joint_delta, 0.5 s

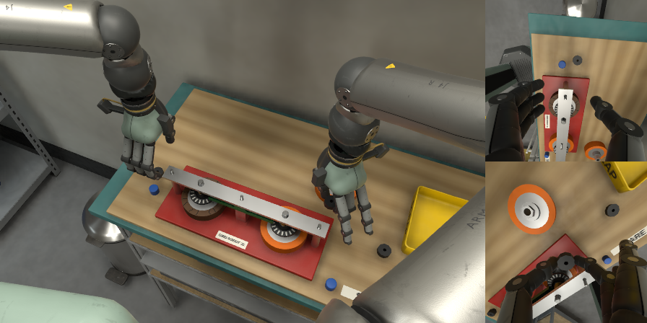R joints 100 49 -124 100 -64 4 -78, 509 -315 119, -3 0 -100, -79 -61 2, 22, tips 0 -21 145, 23 87 142, 0 18 147, -23 83 143. L joints 99 12 -115 87 -68 10 -31, 547 47 160, -1 0 -100, 96 -27 0, 73, tips 0 49 145, 23 -43 147, 0 -43 147, -23 -42 147. Torso joints 894. Base. Camera 80 -229 838, 57 12 -82, 16 -99 -4

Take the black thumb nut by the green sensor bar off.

R386540544347519514830485t500508497i500500500m500486495r500500500 L479349541422471508578496t500497499i500502500m500502500r500502500 B500500500
